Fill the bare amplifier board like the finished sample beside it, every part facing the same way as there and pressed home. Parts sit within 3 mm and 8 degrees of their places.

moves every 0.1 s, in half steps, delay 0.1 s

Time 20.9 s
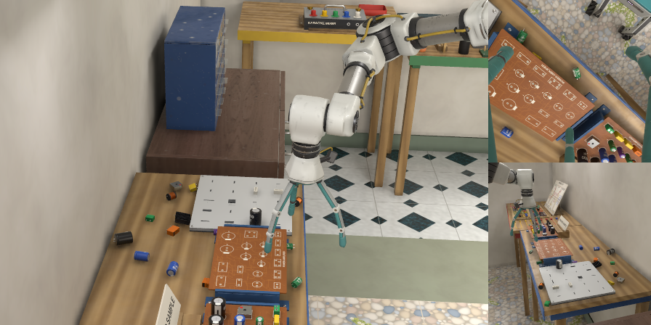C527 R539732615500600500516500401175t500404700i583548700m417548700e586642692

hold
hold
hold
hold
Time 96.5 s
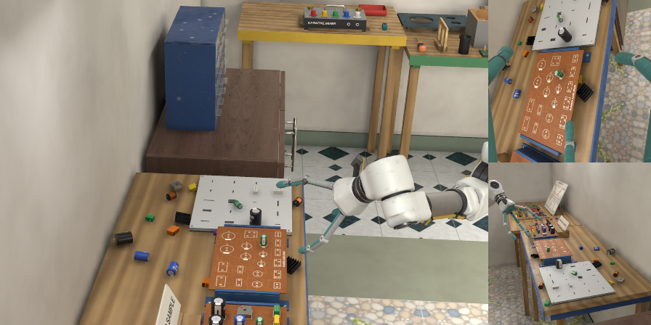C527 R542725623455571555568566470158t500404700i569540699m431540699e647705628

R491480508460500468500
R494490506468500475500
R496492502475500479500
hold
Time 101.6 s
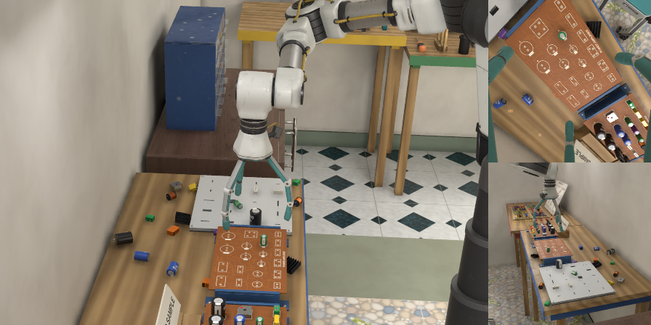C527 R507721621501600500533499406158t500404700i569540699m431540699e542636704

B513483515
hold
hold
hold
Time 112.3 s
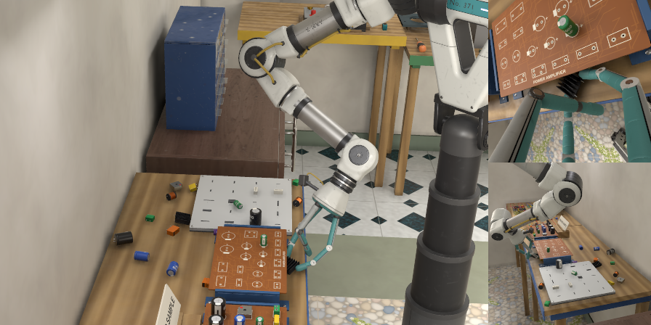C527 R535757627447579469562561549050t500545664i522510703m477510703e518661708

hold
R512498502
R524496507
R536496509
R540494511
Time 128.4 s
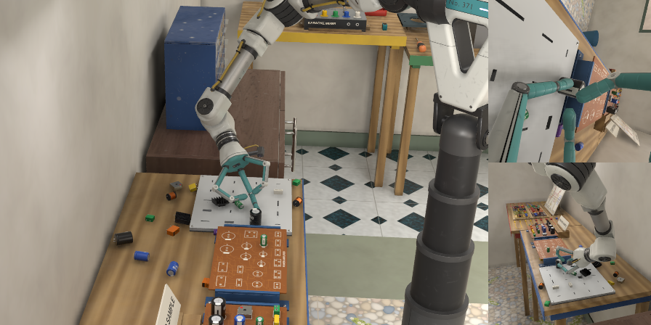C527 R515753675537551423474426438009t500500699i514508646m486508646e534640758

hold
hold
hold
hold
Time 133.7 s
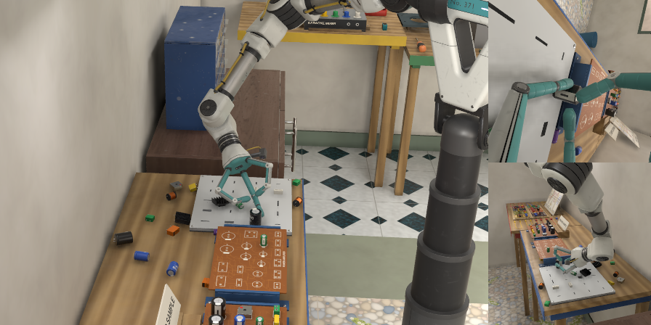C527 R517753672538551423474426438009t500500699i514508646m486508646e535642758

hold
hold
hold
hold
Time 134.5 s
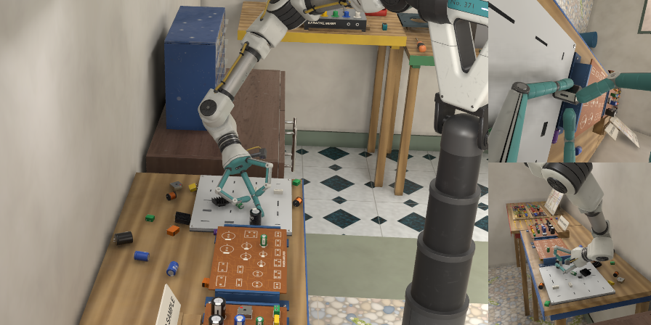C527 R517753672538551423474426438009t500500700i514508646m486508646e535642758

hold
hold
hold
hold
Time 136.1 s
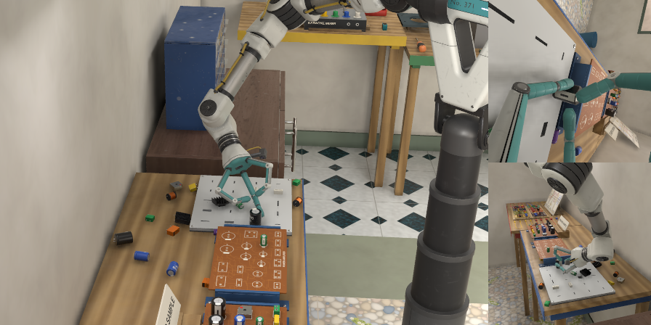C527 R517753672538551423474426438009t500500699i514508646m486508646e535642758

hold
hold
hold
hold
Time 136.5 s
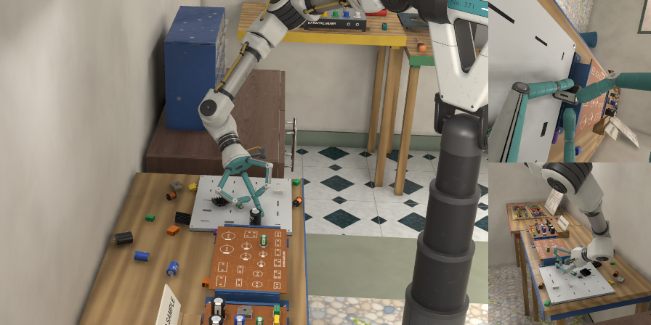C527 R517753672538551423474426439009t500500699i514508646m486508646e535642758

hold
hold
hold
hold
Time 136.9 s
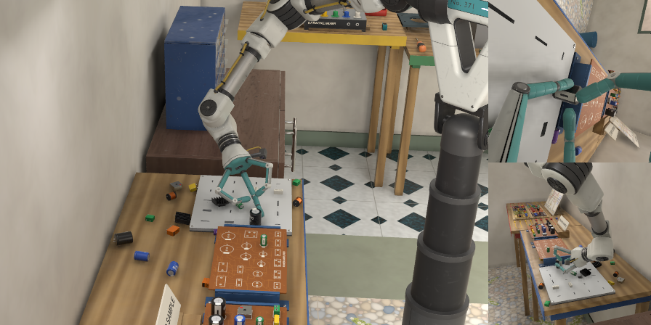C527 R517753672538551423474426438009t500500699i514508646m486508646e535642758

Rt500514495
hold
hold
R479494488t500514494
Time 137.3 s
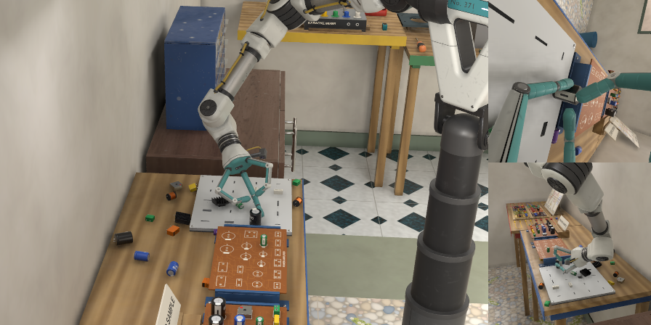C527 R517753672538551423474426439009t500500700i514508646m486508646e535642758

hold
hold
hold
hold
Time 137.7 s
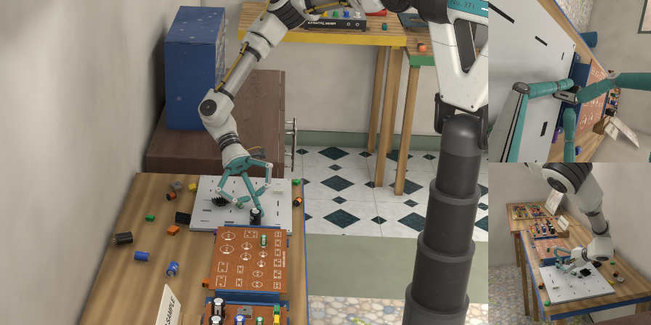C527 R517753672538551423474426438009t500500700i514508646m486508646e535642758

hold
hold
hold
hold
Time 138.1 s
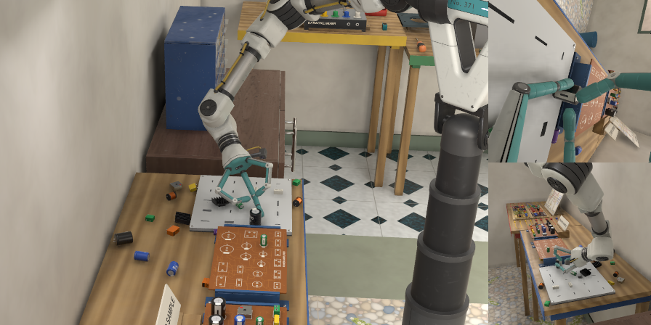C527 R517753672538551423474426438009t500500700i514508646m486508646e535642758

hold
hold
hold
R493496496
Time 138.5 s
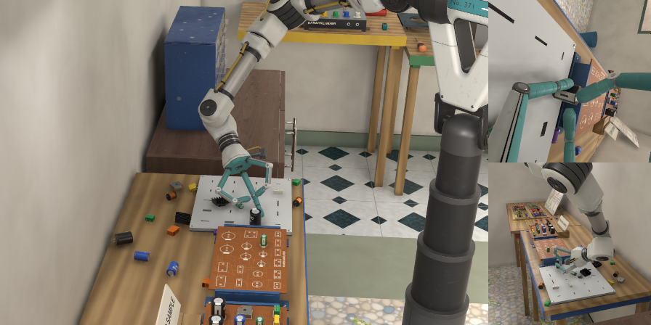C527 R517753672538551423474426438009t500500700i514508646m486508646e535642758

R504496500502504505500e511496513
R514492496505502516500t500513494
R518488489510500527500t500510495
R517484482516498537500t500506497
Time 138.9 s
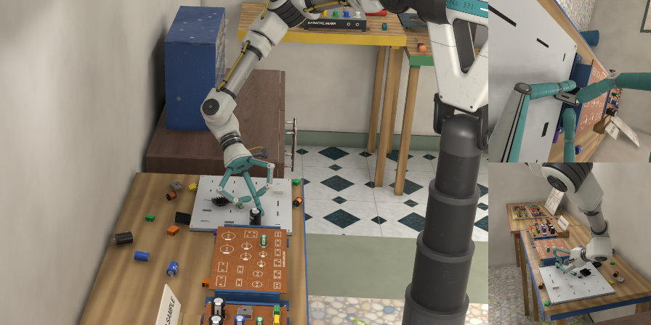C527 R518753673536553423476425438013t500506697i514508646m486508646e536640760

R512484479518498538500
R504488481512498527500t500502499
R493492489t500500499
R485498494t500499500
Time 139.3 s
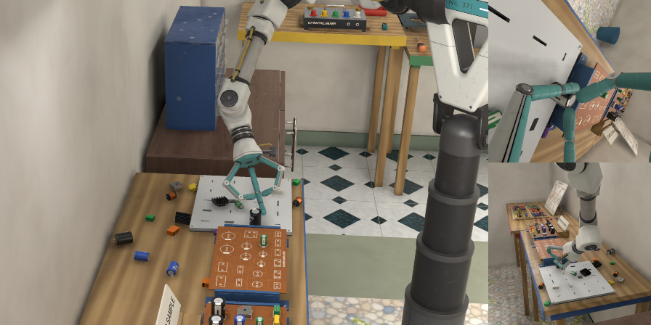C527 R519752670525565428491428431016t500510695i514508646m486508646e533627761

R479500497t500497501
R474500497t500494503
R470502497t500496502
R465502496t500496502
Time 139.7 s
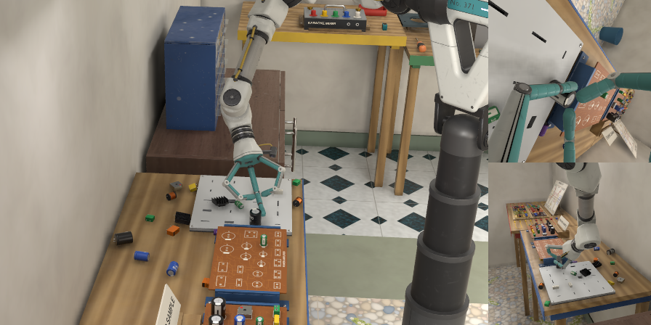C527 R519752670525566429492428431013t500506696i514508646m486508646e533628761

R463502497t500496502
Rt500495503
R463502497t500496502
Rt500496502
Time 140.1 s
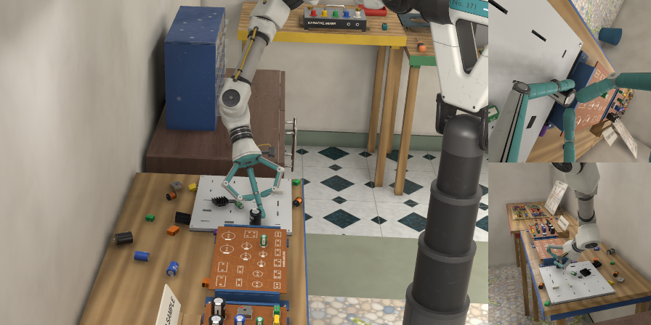C527 R518752669526565429492428431010t500502699i514508646m486508646e533630761

hold
hold
hold
hold
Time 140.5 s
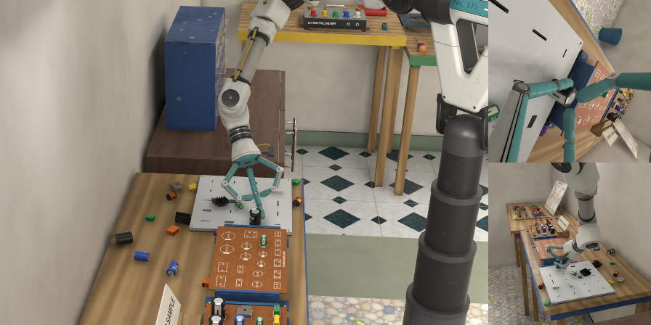C527 R518752670526565429492428431009t500500700i514508646m486508646e533630761

R459502495t500498500
R453502494
R449504492502504505500
R448502494
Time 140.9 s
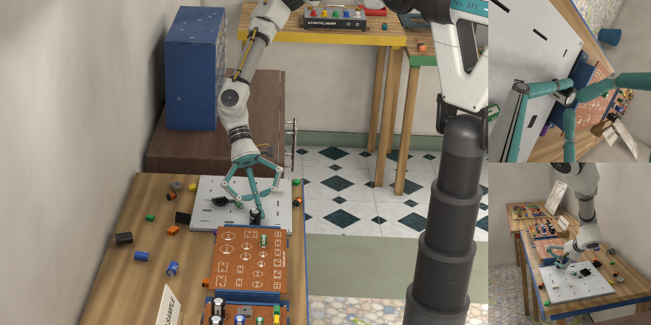C527 R518752669527565429492428431009t500500700i514508646m486508646e533631761

R448502494t500499501
R450502495
R467500497
R484498500
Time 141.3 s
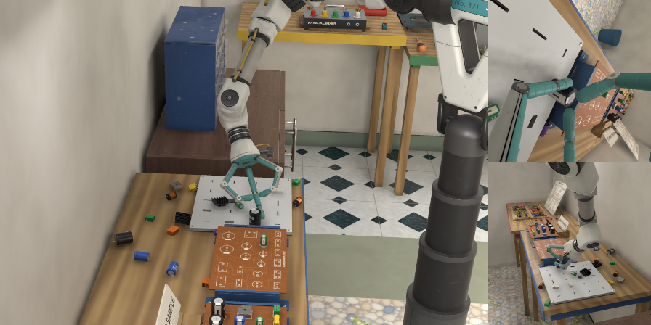C527 R518752669527565429491429431009t500499700i514508646m486508646e534631761

R493498501
hold
R474502497t500500499
R454502492
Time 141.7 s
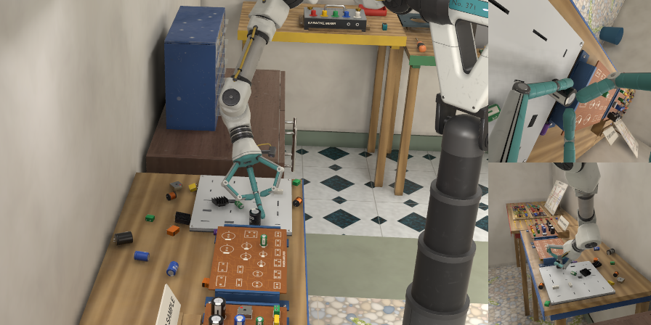C527 R518752670525566429492428431009t500500700i514508646m486508646e533628761

R448502491t500499500
R447502493
hold
R453502494
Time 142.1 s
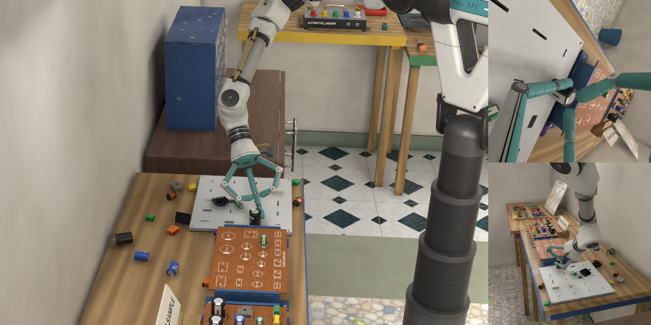C527 R518752669527565429492429431009t500499700i514508646m486508646e534631761

R468500496
R485498498
R493498501t500501500
R493498501
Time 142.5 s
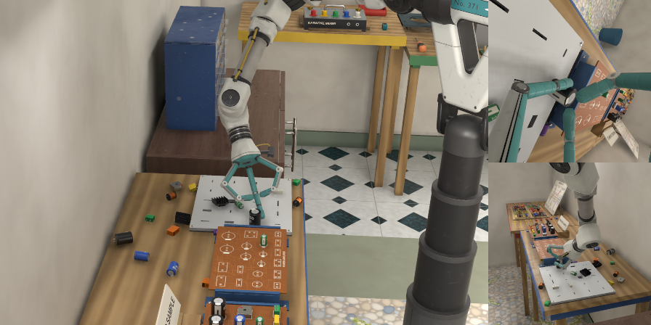C527 R518752669526566429492429431009t500499700i514508646m486508646e534630761

R474500497
R454502492
R448502491
R448502491
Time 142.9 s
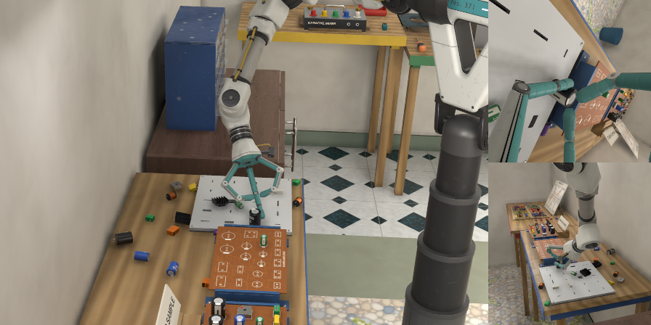C527 R518752670526566429492428431009t500500700i514508646m486508646e533630761

R447502493
R451500493
R468498496
R485496498
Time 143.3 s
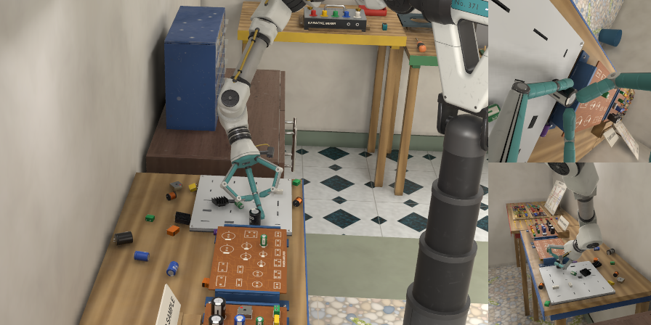C527 R518752669527566429492429430009t500500700i514508646m486508646e534632761

R493496501
R496498500
R480500498
R468500496
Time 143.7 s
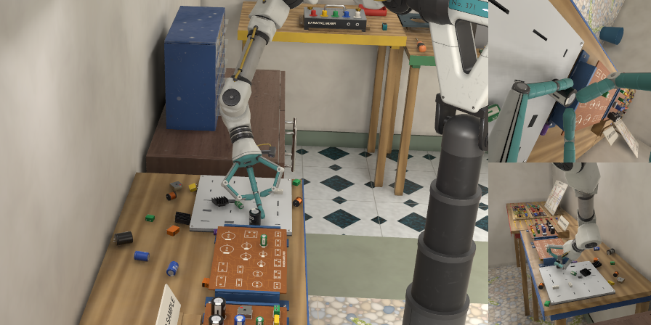C527 R518752670525566429492428431009t500500700i514508646m486508646e533629761

R465500494
hold
hold
hold
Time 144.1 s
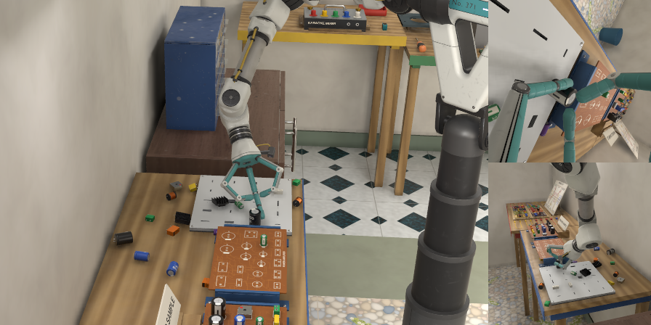C527 R518752669526566429492429431009t500499700i514508646m486508646e534630761

R482496499
R493492501
R480494498t500502499
R464500495
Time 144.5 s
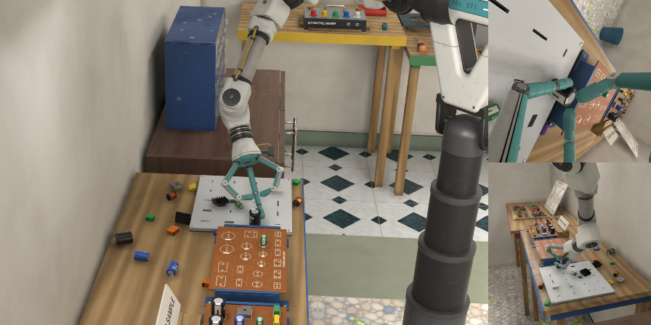C527 R518752670525566429492428431010t500499700i514508646m486508646e533629761

R453502494
R444502494t500504498
R440500492
R440502492
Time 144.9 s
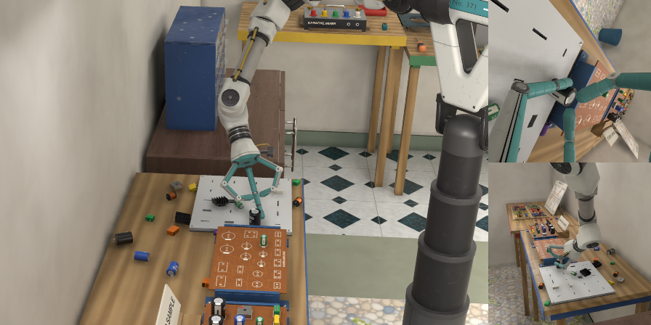C527 R518752669527565429492429431010t500498700i514508646m486508646e534631761

R439500493
R442500493t500505499
R450500495
R455498495t500506498
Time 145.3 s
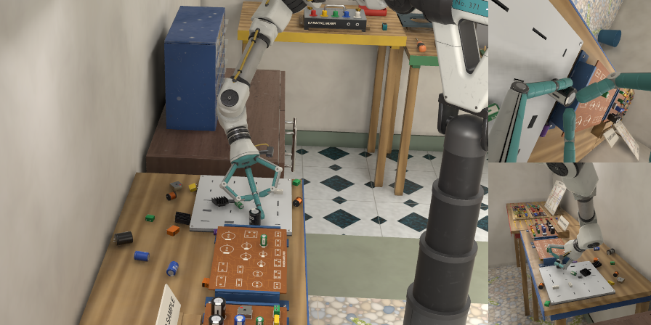C527 R518752669528565430491429430010t500498700i514508646m486508646e534632761

R448500494
R440500492
R438500492
hold
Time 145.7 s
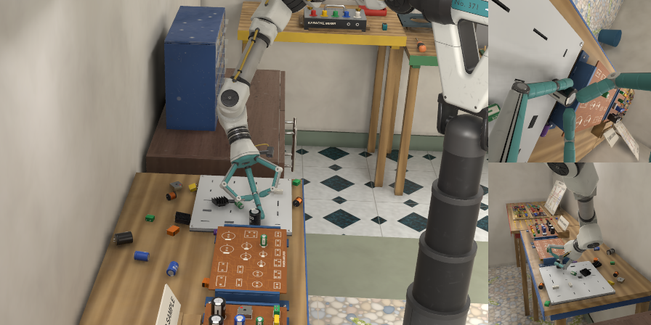C527 R518752670528565430491429430009t500499700i514508646m486508646e534632761

R447498493
R453498494t500506498
R447498493
R438500492
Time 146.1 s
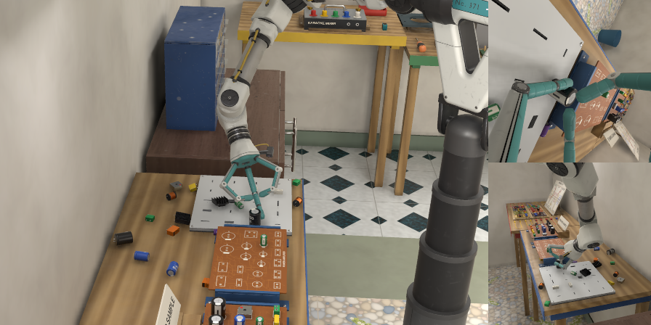C527 R518752670527565430491429430009t500499700i514508646m486508646e534632761

R436500491
hold
R445498492
R451498493
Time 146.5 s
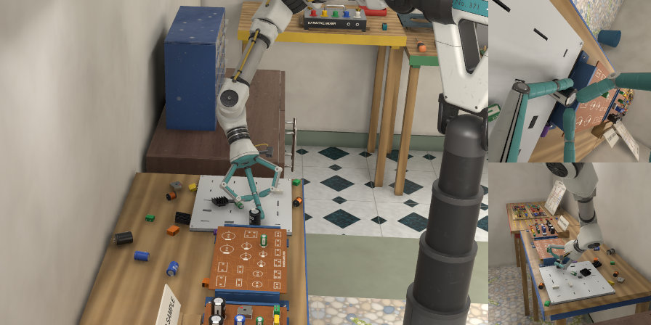C527 R518752670528565430491429430009t500500700i514508646m486508646e534633761

R445498492t500506497
R436500491
R434500490
hold
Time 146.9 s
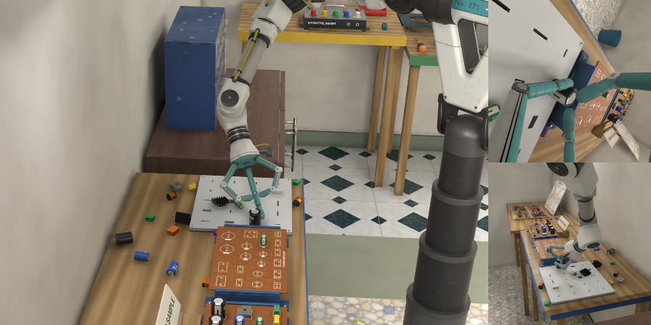C527 R518752669528565430491429430009t500500700i514508646m486508646e534632761

R442498493
R448496494
R442498493
R436500491t500507498
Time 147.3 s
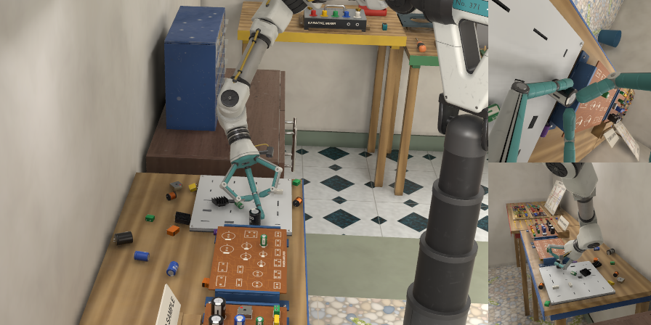C527 R518752669528565430491429430009t500500699i514508646m486508646e534633761

R434500490
R436498491
R447496493
R459496495
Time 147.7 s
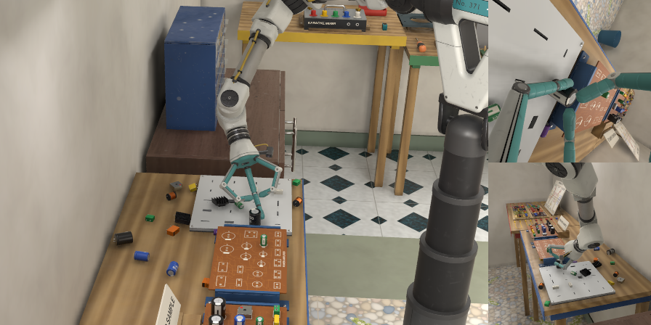C527 R518752670528565430491429430009t500500700i514508646m486508646e534633761

R462496494
hold
hold
hold
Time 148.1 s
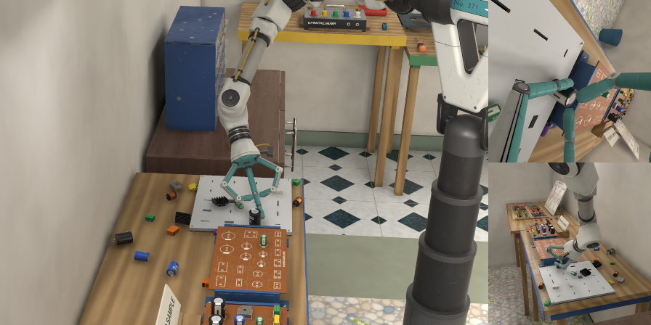C527 R518752670527566430492429430009t500500700i514508646m486508646e534631761

R479496497
R496496500
R506494501
R513490501502496505500t500506497
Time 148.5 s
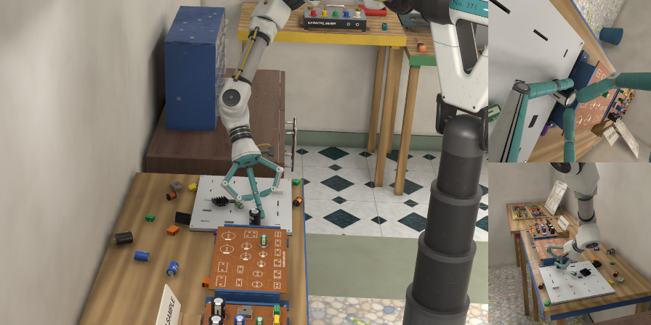C527 R518752670525566429492429430009t500501700i514508646m486508646e534630761

R511490504505472512500
R507490504507442520500t500503498
R495494504505418519500t500499500e498550483
R485496506504404514500t500495502
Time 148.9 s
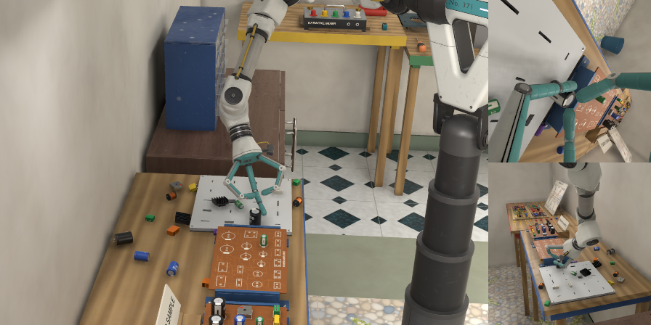C527 R519751671530569434506430429013t500506697i514508646m486508646e533627761

R477500508503396506500t500495502
R474500506503394502500t500496502
R474498501502394501500
R475496495503396499500
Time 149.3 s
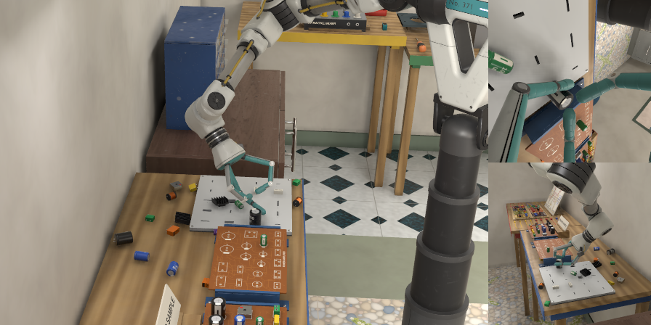C527 R518752674557572461548432445009t500501699i514508646m486508646e532645753

R480494491503402499500
R484494488502414501500
R490496490502432501500
R493496492500450500500
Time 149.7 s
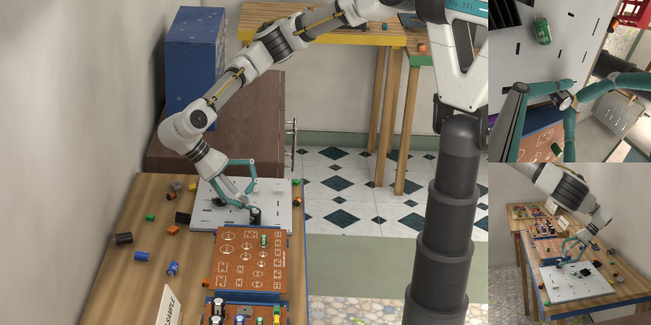C527 R514752675569572499570432480009t500500700i514508646m486508646e526660733

R499498490501470503500
R502498488
R505498482
R506500481
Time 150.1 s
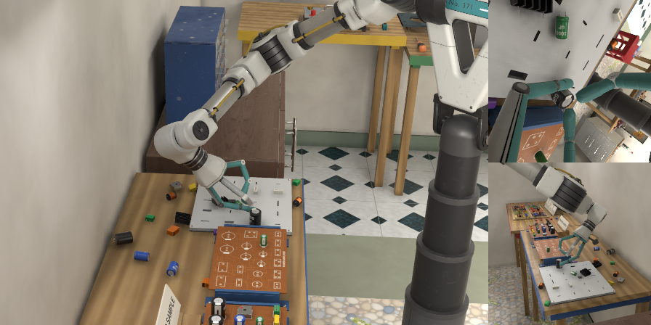C527 R513752675567573514574433496009t500500700i514508646m486508646e524663725

R507500479499500502500
R506500478
R507500472
R507500467
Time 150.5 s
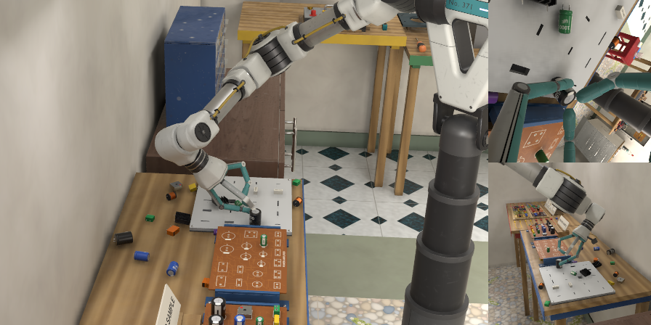C527 R513752673567573515574433496009t500500699i514508646m486508646e524664724

R509500464
R508500461t500498501
R509500459
Rt500497501
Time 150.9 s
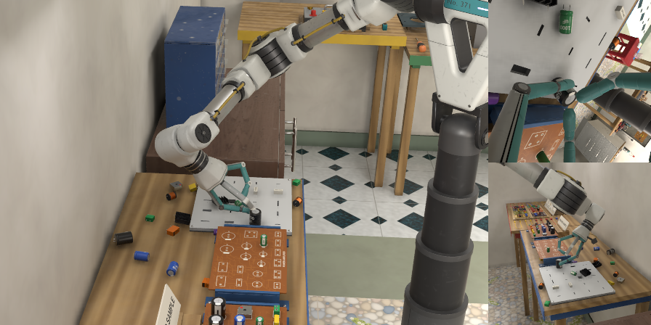C527 R513752673566573517574433495010t500502699i514508646m486508646e524664723

hold
Rt500496501
Rt500496502
Rt500496502
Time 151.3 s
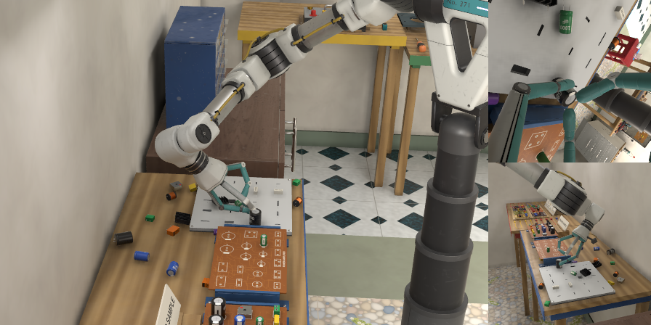C527 R513752673566573517574433495010t500502699i514508646m486508646e524665722

Rt500495502
hold
R510500455e494502485
R511502449t500495502
R510502446t500495502
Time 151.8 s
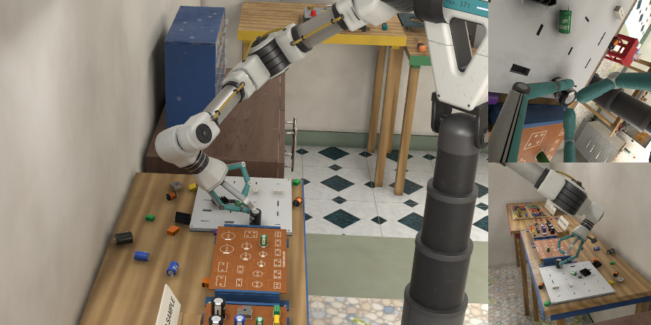C527 R513752673566573518574433495009t500501699i514508646m486508646e524664722

hold
R509500459t500494502
R506496485
R504496498
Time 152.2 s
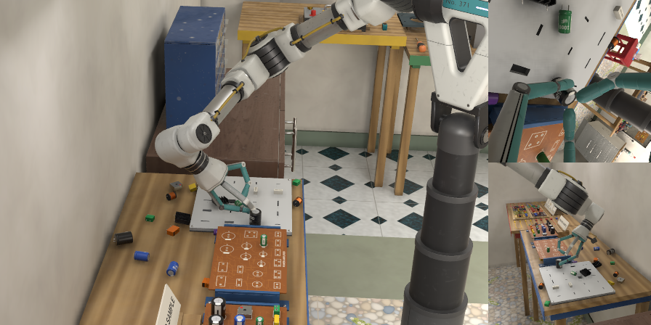C527 R513752673566573517574433495009t500501699i514508646m486508646e523664722

R504496498
R505500482
R507504456
R509506443
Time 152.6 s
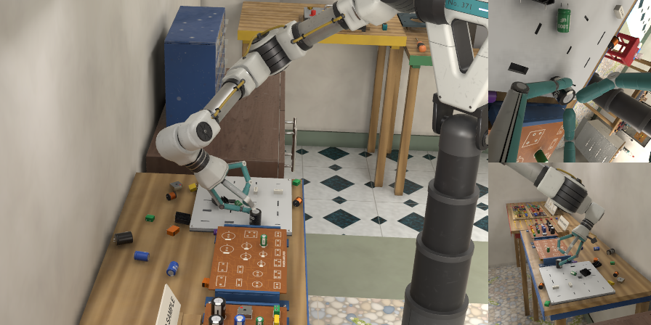C527 R514752673566573516574433496010t500498700i514508646m486508646e524663724

R509506443
R508502458t500496502
R505496487
R504494500
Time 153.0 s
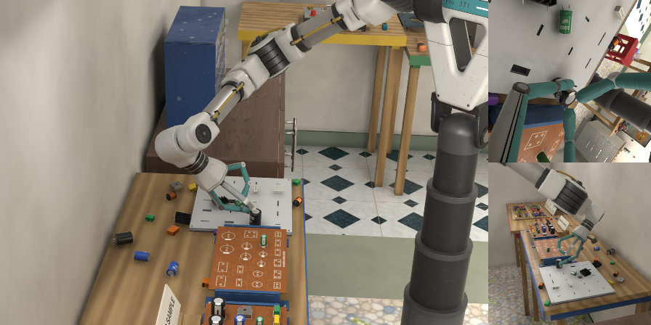C527 R513752673566573517574433495010t500501699i514508646m486508646e523664722

hold
R504500484
R509504457
R509506443
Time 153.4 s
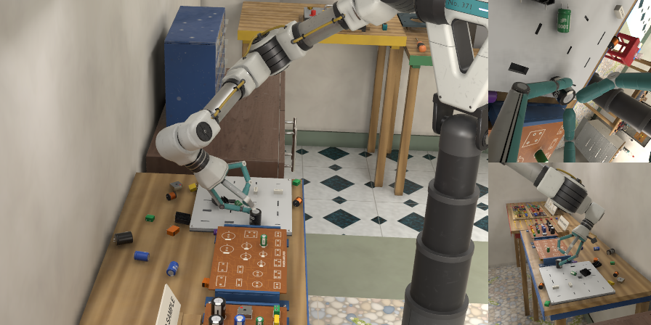C527 R513752673566573516574433496010t500499700i514508646m486508646e524663724

R509506443t500497501
R508502458
R505496487
R504494500
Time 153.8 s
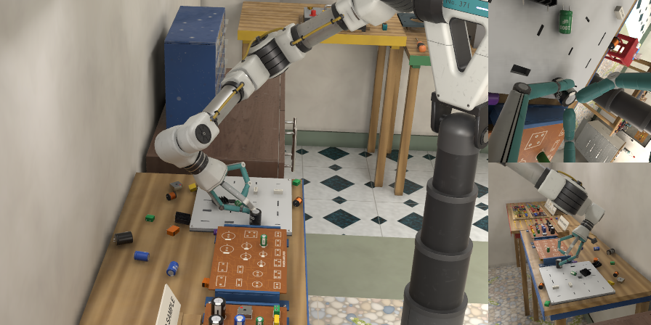C527 R513752673567573517574433495010t500502699i514508646m486508646e524664722

R504494500
R504498484t500495501
R507504456
R509506443t500498500
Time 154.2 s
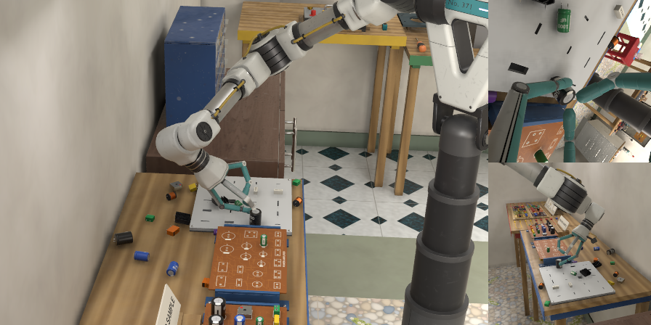C527 R514752673566573516574433496010t500498700i514508646m486508646e524663724

R507504442
R508500458
R503496486
R503494499t500495502
